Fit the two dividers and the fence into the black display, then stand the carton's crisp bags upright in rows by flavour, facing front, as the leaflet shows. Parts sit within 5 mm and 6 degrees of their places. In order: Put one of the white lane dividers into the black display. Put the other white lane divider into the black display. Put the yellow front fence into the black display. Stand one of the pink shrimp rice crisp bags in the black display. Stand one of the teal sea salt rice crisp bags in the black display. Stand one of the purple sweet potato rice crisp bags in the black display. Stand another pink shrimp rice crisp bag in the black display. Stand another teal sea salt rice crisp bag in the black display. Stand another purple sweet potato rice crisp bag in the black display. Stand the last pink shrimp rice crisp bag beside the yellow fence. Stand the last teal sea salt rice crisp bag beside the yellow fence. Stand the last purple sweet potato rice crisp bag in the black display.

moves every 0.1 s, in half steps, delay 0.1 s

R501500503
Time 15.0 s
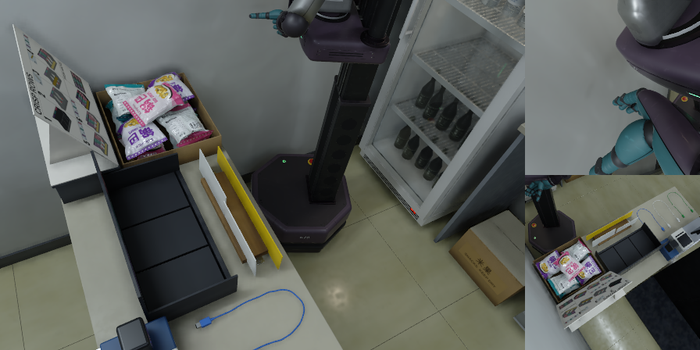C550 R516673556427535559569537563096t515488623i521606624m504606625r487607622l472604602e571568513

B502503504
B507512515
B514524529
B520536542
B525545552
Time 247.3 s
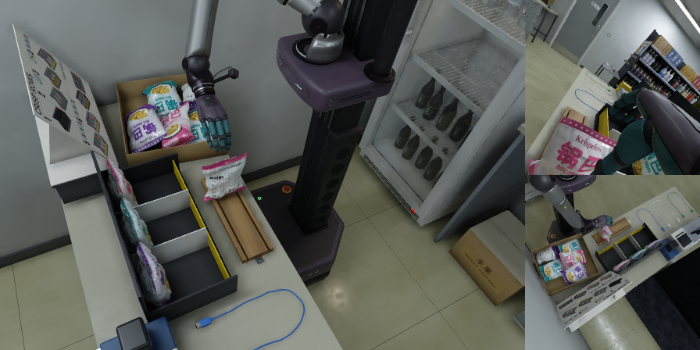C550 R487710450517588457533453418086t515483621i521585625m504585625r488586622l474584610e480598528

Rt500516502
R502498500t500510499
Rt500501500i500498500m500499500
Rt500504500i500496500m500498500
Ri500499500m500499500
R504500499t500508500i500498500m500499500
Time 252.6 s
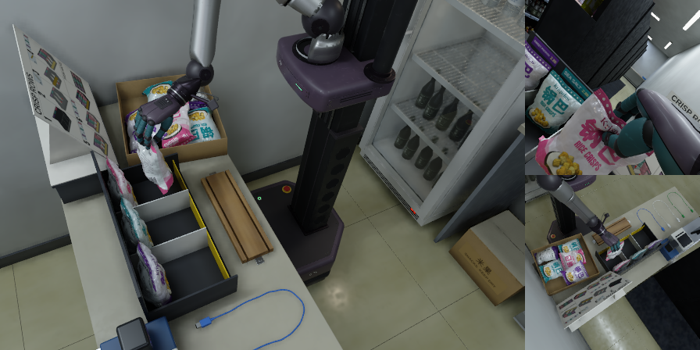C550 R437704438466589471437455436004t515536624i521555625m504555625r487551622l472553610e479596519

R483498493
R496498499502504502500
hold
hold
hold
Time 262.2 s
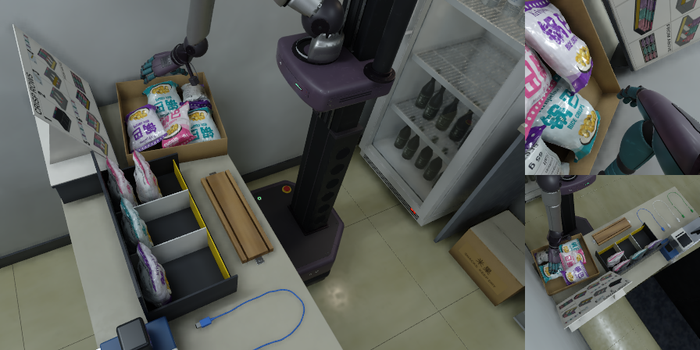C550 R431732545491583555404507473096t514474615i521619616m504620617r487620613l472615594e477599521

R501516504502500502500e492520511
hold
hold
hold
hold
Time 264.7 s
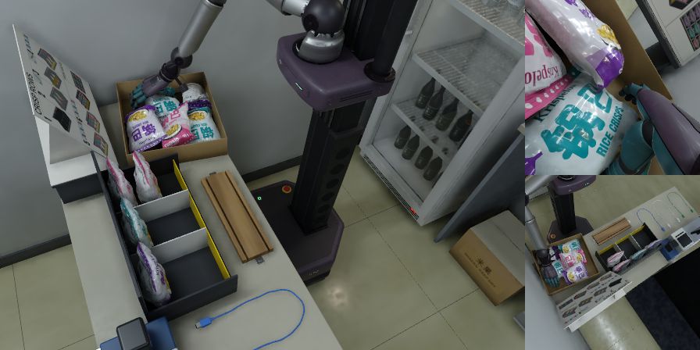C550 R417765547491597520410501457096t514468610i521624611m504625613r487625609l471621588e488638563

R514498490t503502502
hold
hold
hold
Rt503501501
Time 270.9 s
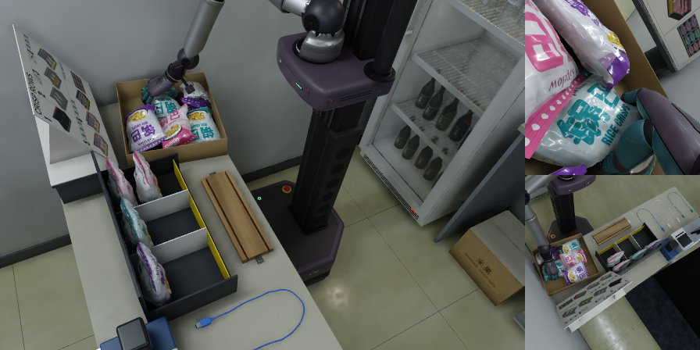C550 R422762545488596525410500457070t515500624i520587625m504584625r487581621l472583609e485630559

R507440505524502513500e475438438
R504438513515502507500l500499500
R498442522
R493446529
R492444531
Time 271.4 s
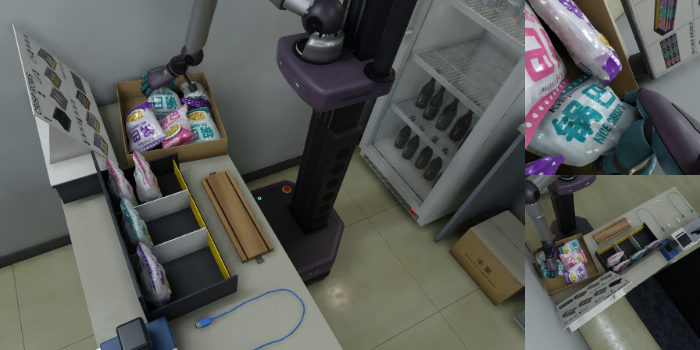C550 R423750547481590539410499457070t515500624i521587625m504584625r487580621l472582609e480617547

R493436525
R497422518
R500412510
R501420504
R502436502
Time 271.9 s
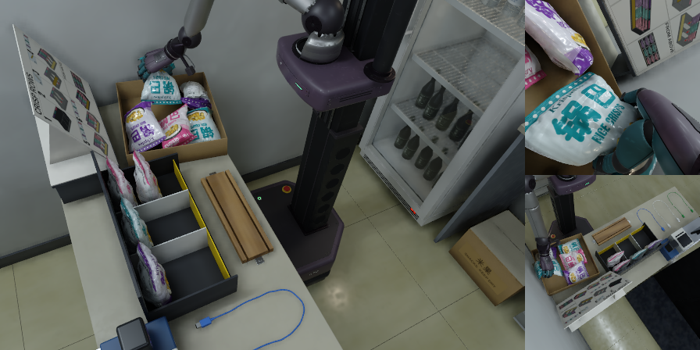C550 R421735552481590539410500457070t515500624i521587625m504584625r487580621l472582609e486605549

R504462501
hold
hold
hold
hold
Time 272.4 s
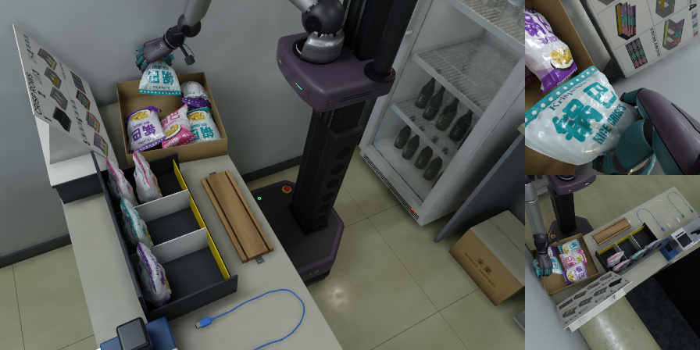C550 R421727553481590539409500457070t515500624i521587625m504584625r487580621l472582609e489598548

hold
hold
hold
hold
hold
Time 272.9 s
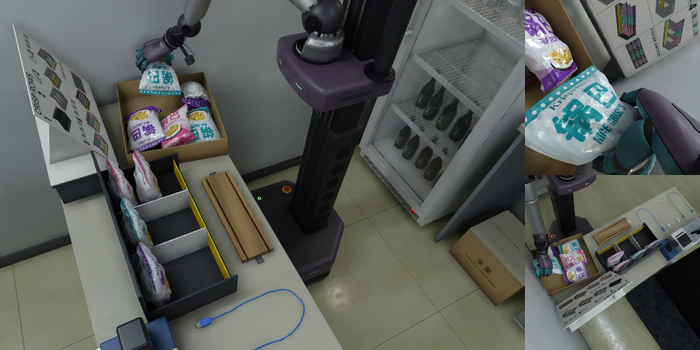C550 R421727553481590539409500457070t515500624i521587625m504584625r487580621l472582609e489598548

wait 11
Re490496478
Re478492455
Re467492435
Re465494424
Re464498418
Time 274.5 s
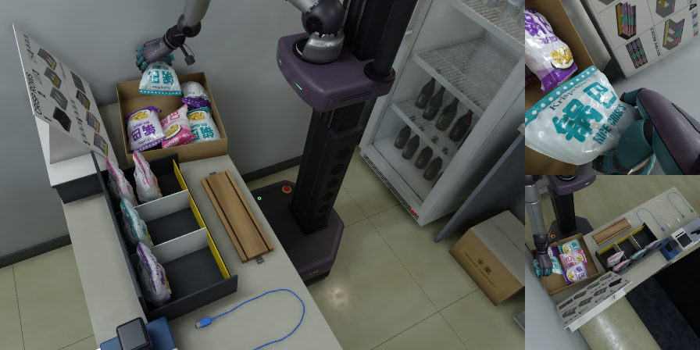C550 R421727553481590539410500457070t515500624i521587625m504584625r487580621l472582609e486597542

Re463502412
Re464508408
Re463516404
Re465522400
Re466530396
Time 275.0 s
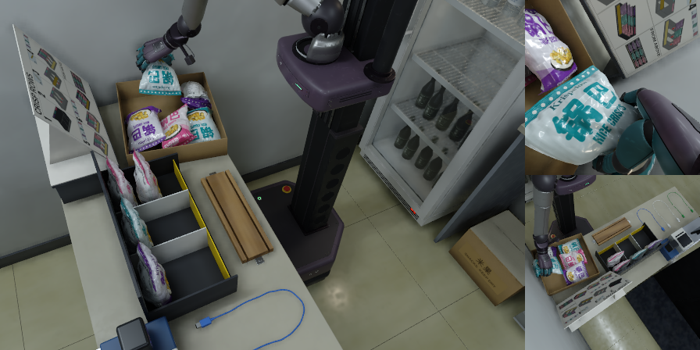C550 R421727553481590539410500457070t515500624i521587625m504584625r487580621l472582609e478598524

Re468540395
Re473548393
R511494486494500499500e485534416
R527488464482500497500e500502457
R545484441471500493500
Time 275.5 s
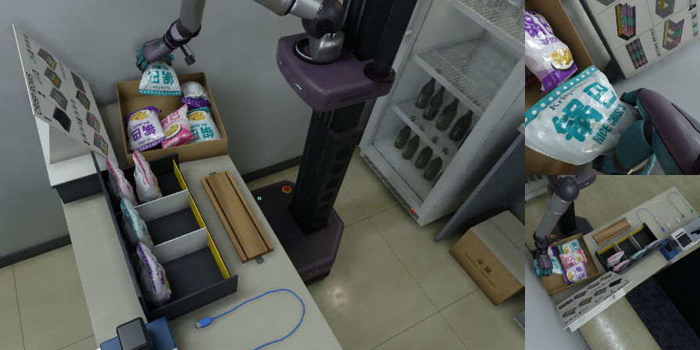C550 R422727552482591538410500457070t515500624i521587625m504584625r487580621l472582609e472606502

R558482427463500491500
R564482416457500490500
R565480412455500490500
R565480412455500490500
R567482413455502488500
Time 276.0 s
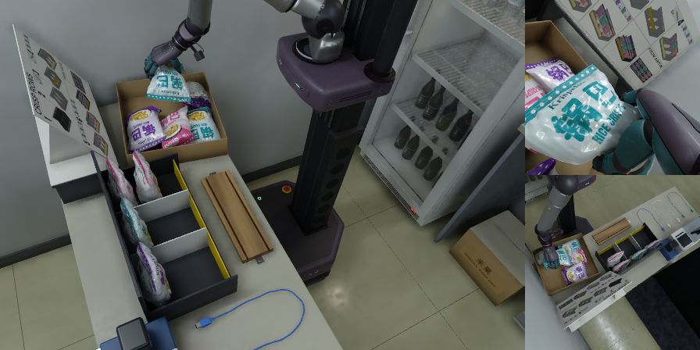C550 R433724536487598513409493458070t515500624i521587625m504584625r487580621l472582609e476598504

R567482413453500487500e514478521
R565482412453500489500
R565484412453500489500
R565484412455500490500
R567486413455502490500
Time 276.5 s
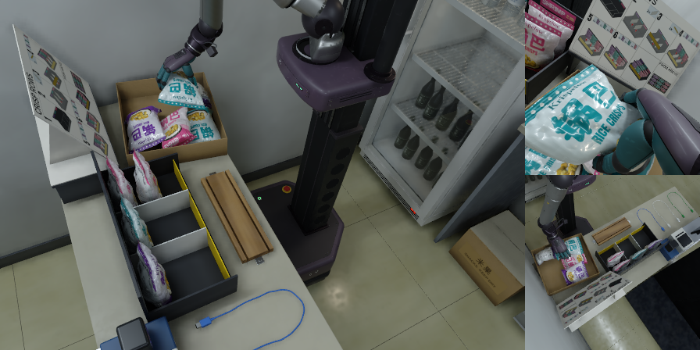C550 R447721515494598480408487462070t515500624i521587625m504584625r487580621l472582609e479593509

R567488413455502490500
R565496412453500487500
R561502411453500489500
R559510409453500489500
R557518409455500490500
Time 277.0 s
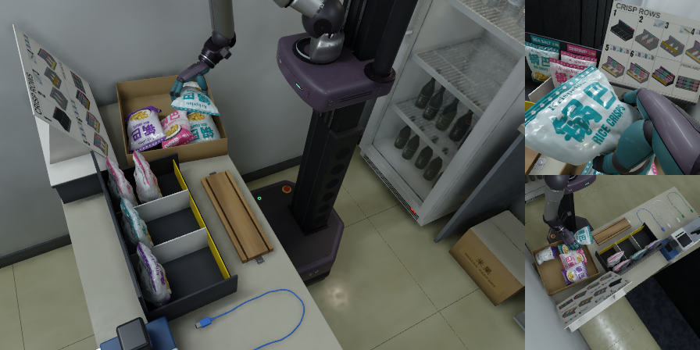C550 R460719495502586449407483468070t515500624i521587625m504584625r487580621l472582609e478596514

R555526408455500490500
R551534408455500490500
R552538406455502490500
R552540406455502490500e468628510
R552542406455502490500
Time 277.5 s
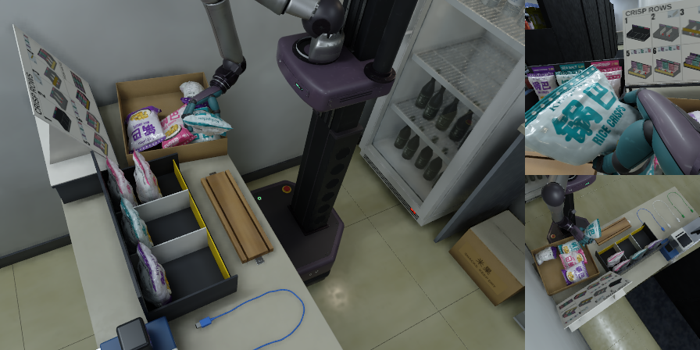C550 R472724473507564424405480474070t515500624i521587625m504584625r487580621l472582609e470615520

R552542404455500490500
R552542404455500490500
R552542404455500490500
R549546407457502490500
R547550411459502489500
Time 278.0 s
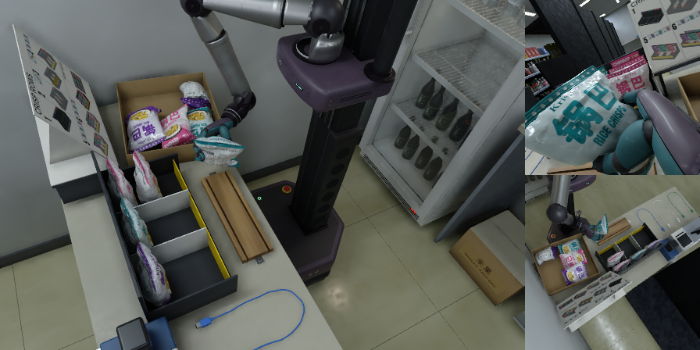C550 R482732452511534407404480482070t515500624i521587625m504584625r487580621l472582609e466645519

R540556428467502492500
R527562454479500494500
R514554478e519568473
R507532493496500499500e507530463
Re499506451
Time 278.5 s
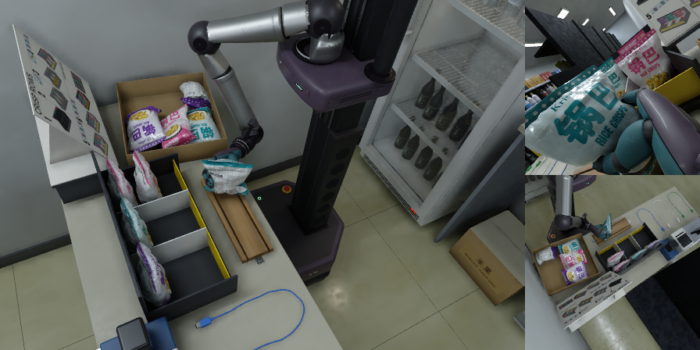C550 R489743438511512401403482487070t515500624i521587625m504584625r487580621l472582609e471670514

R502506500t500503500m500501500e495496448
R502516500t500493500i501509499m500511499r500512500l499511498e501508462
R502530500t498478495i500526493m500531493r500531495l498527490e507520475
R504528503t498470488i500538485m500540486r500542488l496537479e509524481
R506516503t500474485i500531485r501533488l499528480e506512481
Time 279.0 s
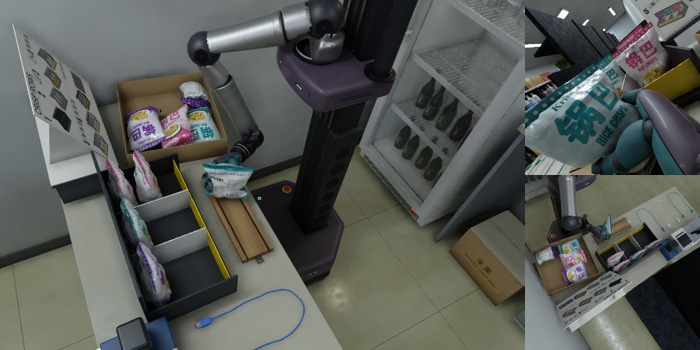C550 R490746437511512401403482487080t515496624i521592625m504590625r487586622l471588608e471673506

R508504501t499485489i500518489m500517491l500515486
R508500501t501494494i500506496r500509494l501506494
R506500501t501499498i500501499
hold
hold
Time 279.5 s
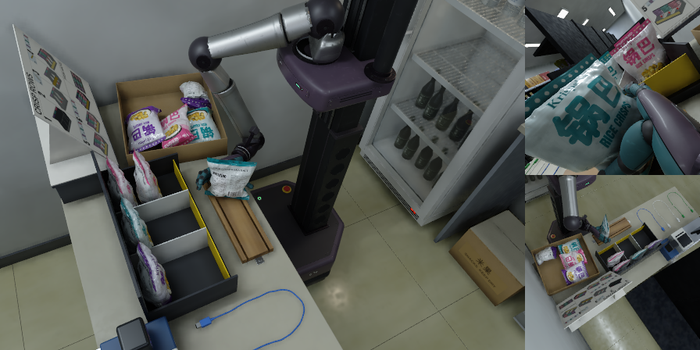C550 R491749437511512401403482487096t514466609i521628609m504628611r488628607l470623586e472675503

hold
hold
hold
hold
R503498507
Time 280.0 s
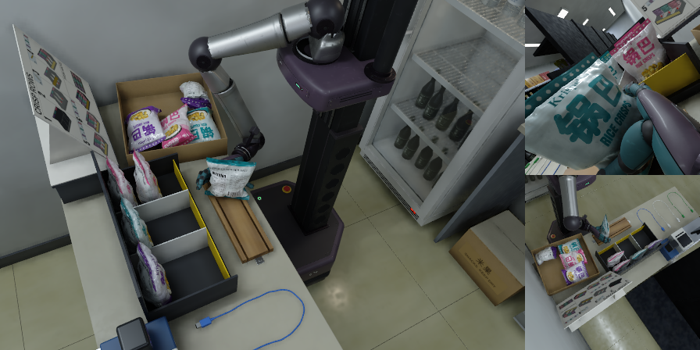C550 R491749437511512401403482487096t515466608i521627609m504628611r487629606l470623586e472675503

R502498513
R503496519
R501496518
R502496513
hold
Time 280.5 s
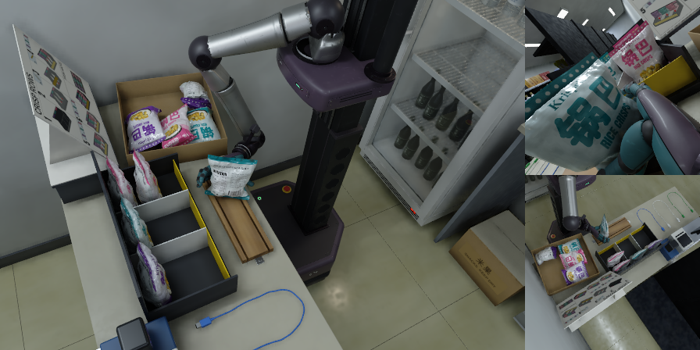C550 R491749439511512401403482487096t515466608i521627609m504628611r487629606l470623586e472674504

hold
hold
hold
hold
hold
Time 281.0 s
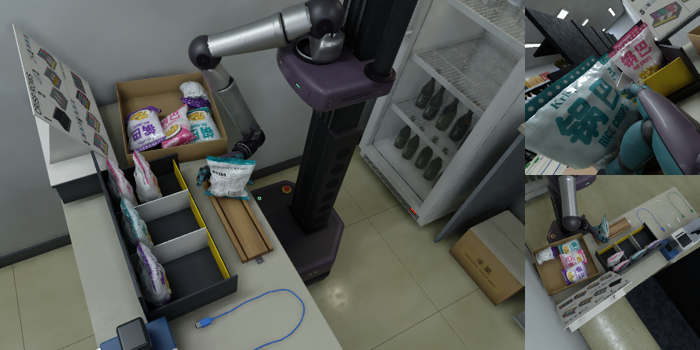C550 R491749440511512401403482487096t515466608i521627609m504628611r487629606l470623586e472674505

hold
hold
hold
hold
hold
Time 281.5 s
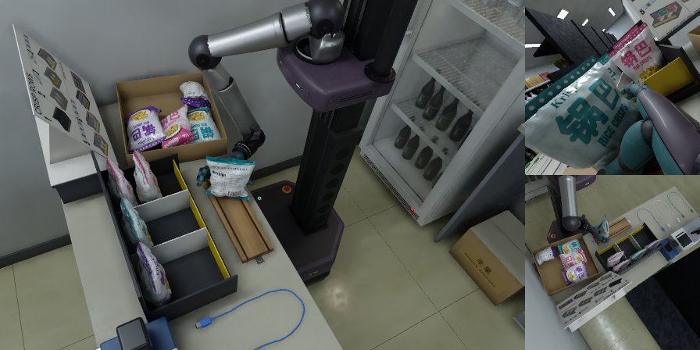C550 R491749440511512401403482487096t515466608i521627609m504628611r487629606l470623586e472674505

hold
R501498506502500500500
R502488531508500499500
R503476560516500501500t500501501r500498502l501499502
R506458580526496505500t500503502i500499501m500499501e476428530
